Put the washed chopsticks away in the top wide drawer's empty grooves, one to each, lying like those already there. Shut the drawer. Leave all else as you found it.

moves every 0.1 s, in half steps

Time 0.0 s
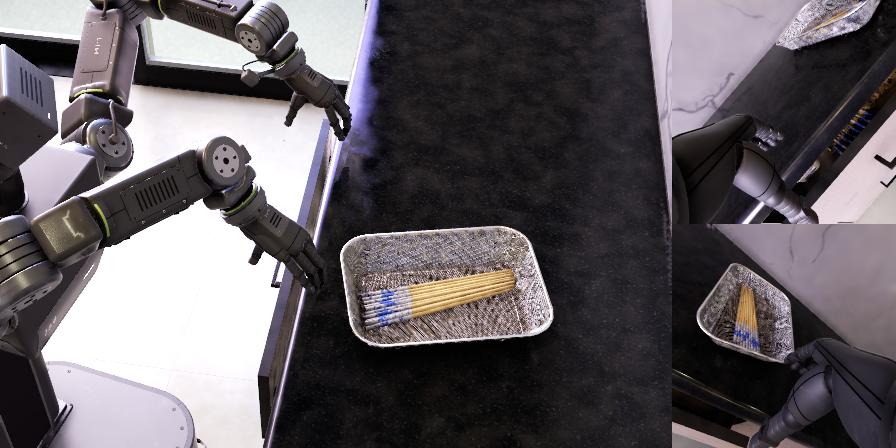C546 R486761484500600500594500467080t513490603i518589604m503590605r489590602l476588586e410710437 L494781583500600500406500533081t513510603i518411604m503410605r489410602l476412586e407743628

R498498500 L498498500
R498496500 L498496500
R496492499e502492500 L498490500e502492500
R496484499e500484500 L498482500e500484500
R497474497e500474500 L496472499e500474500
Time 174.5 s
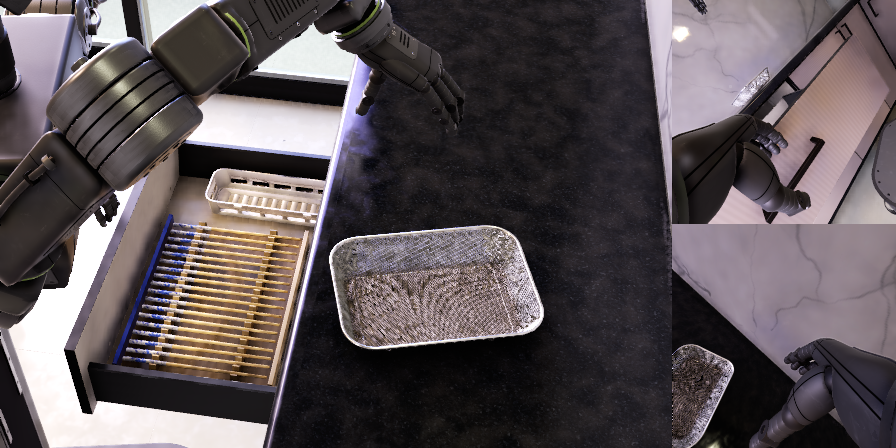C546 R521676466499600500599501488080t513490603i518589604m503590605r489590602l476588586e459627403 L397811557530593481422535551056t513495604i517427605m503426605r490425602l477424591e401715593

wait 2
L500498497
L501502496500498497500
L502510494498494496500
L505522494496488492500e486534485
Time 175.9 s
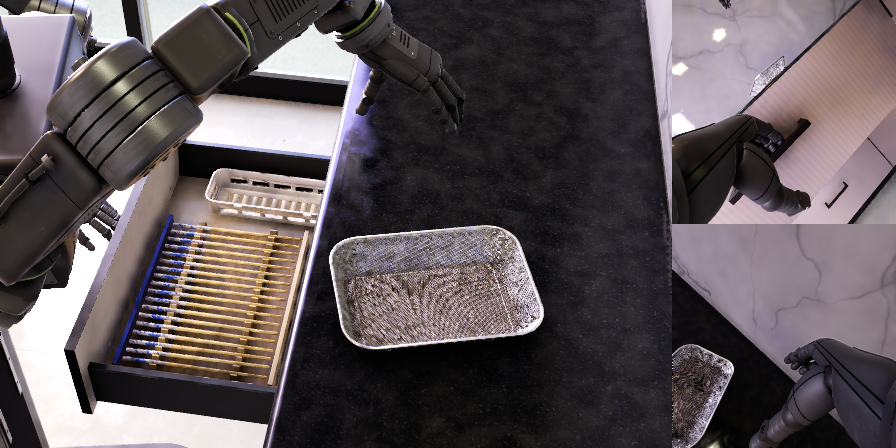C546 R521676466499600500599501488080t513490603i518589604m503590605r489590602l476588586e459627403 L400826555545587481420549534057t513495604i517426605m503426605r490425602l477424591e386731581

L557522490
L594508485
L619504481500500500500
L627502480i500503500m500497500r499498500
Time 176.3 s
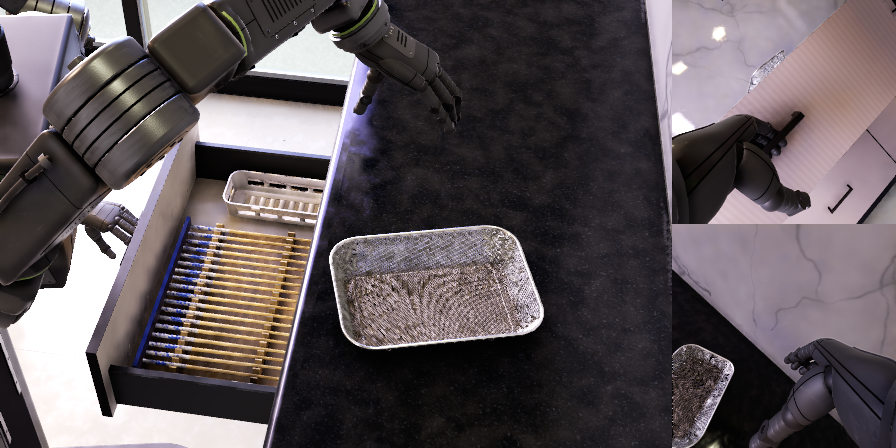C546 R521676466500600500599500488080t513490603i518589604m503590605r489590602l476588586e459627403 L412829553545587481420549534056t513495604i517424605m504429605r490427602l477424591e389731582

L628500479m500496500
L626500479m500496501
L623498479i500505501
L623498479m499495501r499497500
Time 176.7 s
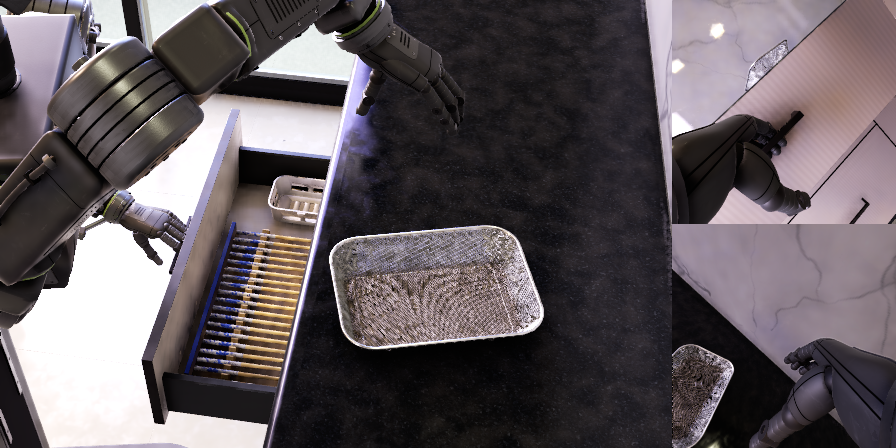C546 R521676466499600500599501488080t513490603i518589604m503590605r489590602l476588586e459627403 L433829550545587481420549534057t513495604i517424605m504428605r490427602l477424591e396731584

L623498479i501506501
L623498479r499497500
L623498479i501507501
L622498481m499495500
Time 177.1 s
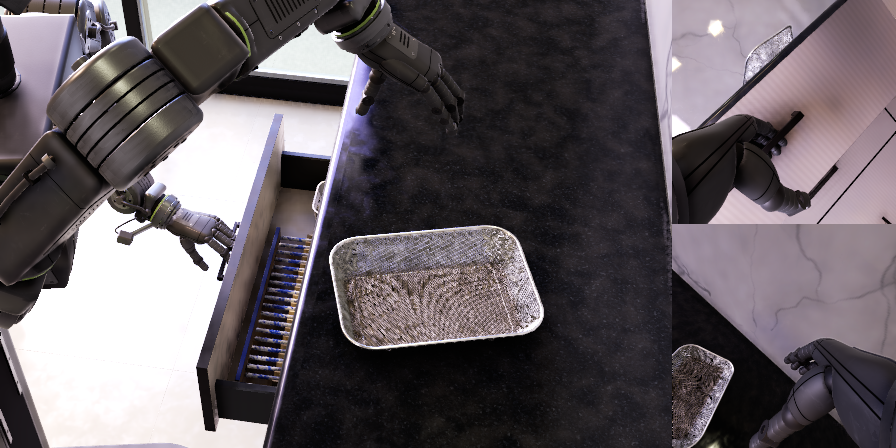C546 R521676466499600500599501488080t513490603i518589604m503590605r489590602l476588586e459627403 L454829547545587481420549534057t513495604i518424605m504428606r490427602l477424591e403733583

L620500480i500508500
L613500482m499494499r499496500
L599500484i500509500
L581498485i500508501m499493499
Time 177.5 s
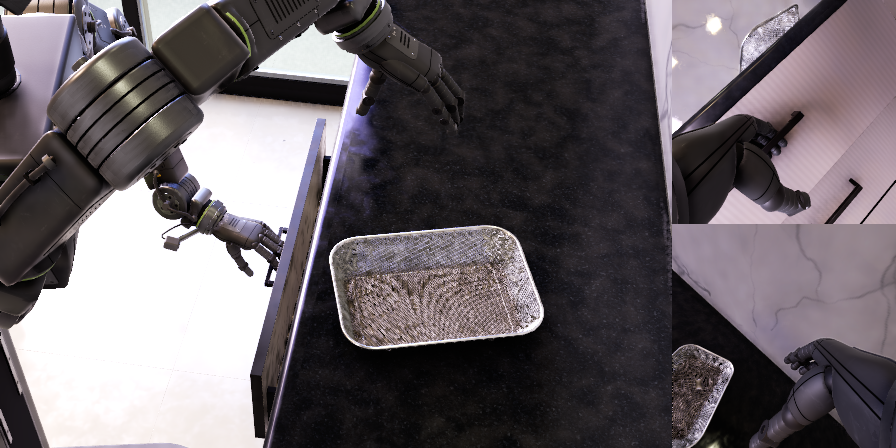C546 R522676466499600500599501488080t513490603i518589604m503590605r489590602l476588586e459627403 L474829543545587481420549534056t513495604i518425605m503428605r490427602l477424591e410736581

L563498489
L550498490i500509501
L542500491r499496499
L535500494m499493500
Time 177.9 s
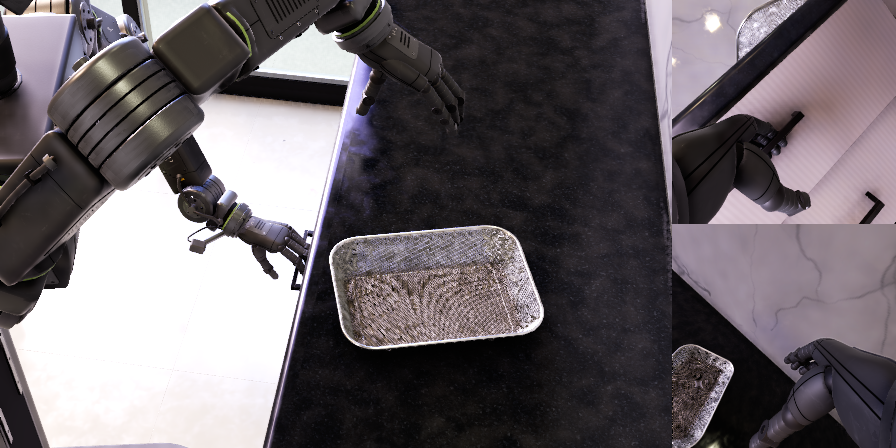C546 R521676466499600500599501488080t513490603i518589604m503590605r489590602l476588586e459626403 L484829542545587481419549534057t513495604i517425605m503428605r489427602l477424591e415739579

L526500495i500510500m500492500
L515496496
L501488498i501511500
L493478500i501511501
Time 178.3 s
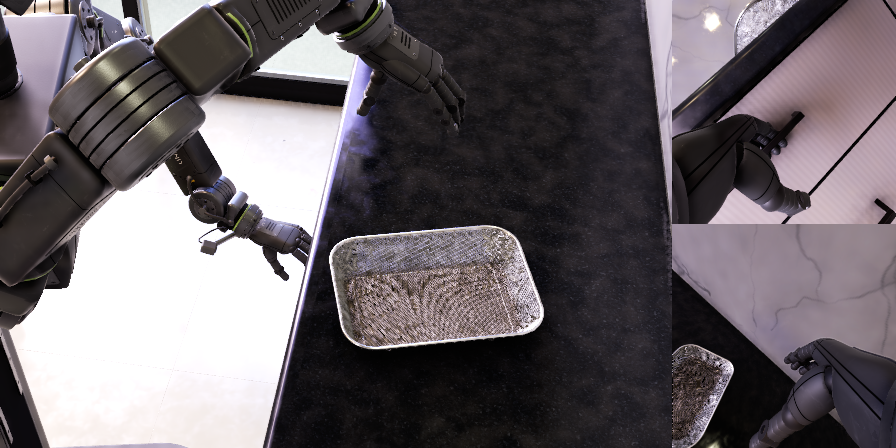C546 R522676466499600500599501488080t513490603i518589604m503590605r489590602l476588586e459626403 L488829541544588481419548534056t513495604i517426605m504427605r489426602l477424591e417739578

L490464500m499492500r500496500
L488454499
L483450500i500507500
L465450504i500505500m500496500r500502500
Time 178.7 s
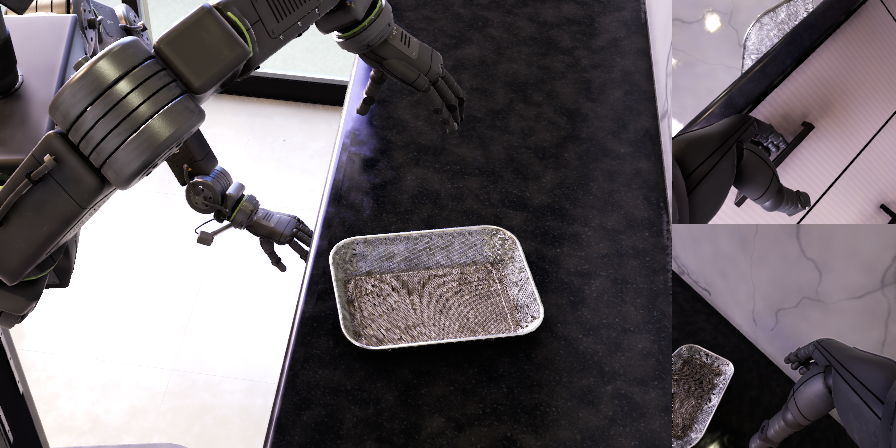C546 R522676466499600500599501488080t513490603i518589604m503590605r489590602l476588586e459626403 L487823542544588481419548534057t513495604i518430606m503421605r489423602l477424591e414735582

L437452508m500500501r500503500
L414456511i500495500m500505500
L403458513i499493499m500506500
L409462512i499493499
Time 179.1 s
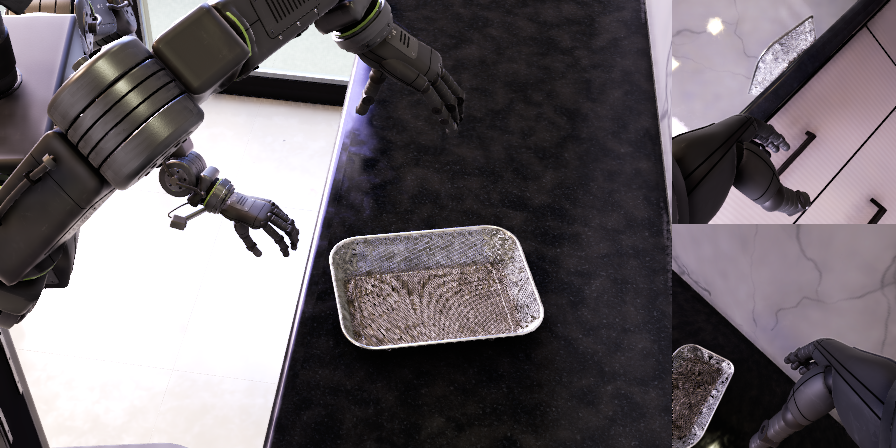C546 R521676466499600500599501488080t513490603i518589604m503590605r489590602l476588586e459626403 L474815544545588481419548534056t513495604i518431606m503424605r489425602l477424591e407726588

L426468509
L448478506i500498500
hold
L488496499500500500500
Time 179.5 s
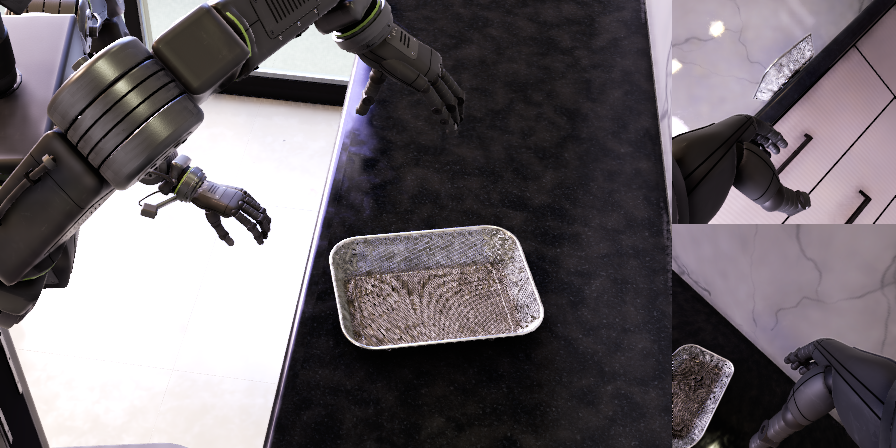C546 R521676466499600500599501488080t513490603i518589604m503590605r489590602l476588586e459626403 L464811545545587481420548534057t513495604i517427605m503426605r489425602l477424591e404719591

hold
L498498499
hold
hold
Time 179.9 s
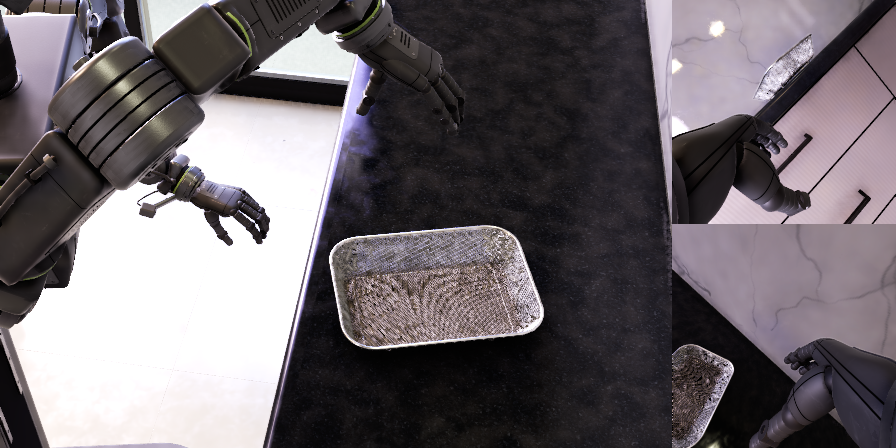C546 R522676466499600500599501488080t513490603i518589604m503590605r489590602l476588586e459626403 L464811545545588481419548534057t513495604i517426605m503426605r489425602l477424591e404719591

hold
hold
hold
hold
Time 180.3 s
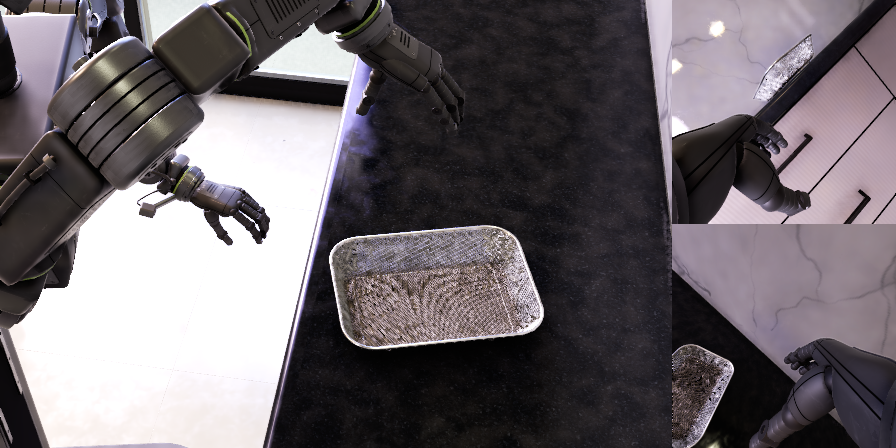C546 R522676466499600500599501488080t513490603i518589604m503590605r489590602l476588586e459626403 L464811545545587481419548534057t513495604i517426605m503426605r489425602l477424591e404719591

done
